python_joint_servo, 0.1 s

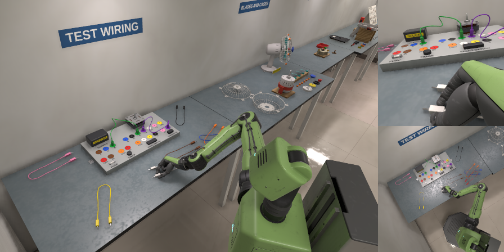R joints -36 93 127 -45 153, 473 -355 15, 53 41 -75, 64 -77 3, 5, tips 16 32 125, 16 60 125, 6 44 74, -10 40 66. Torso joints 499. Base. Camera 240 449 957, 11 -79 -61, -98 -20 9
arm.servo_j([-0.633, 1.621, 2.219, -0.786, 2.674])
arm.gripper.move(0.005)
arm.move_thumb(0.016, 0.032, 0.125)
arm.move_index(0.016, 0.060, 0.125)
arm.move_middle(0.006, 0.044, 0.074)
arm.move_ring(-0.010, 0.040, 0.066)
torso.move(0.499)
base.move(0.000, 0.000, 0.000)

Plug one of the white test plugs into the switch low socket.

arm.servo_j([-0.631, 1.619, 2.218, -0.787, 2.670])
arm.gripper.move(0.000)
arm.move_thumb(0.015, 0.038, 0.124)
arm.move_index(0.016, 0.055, 0.125)
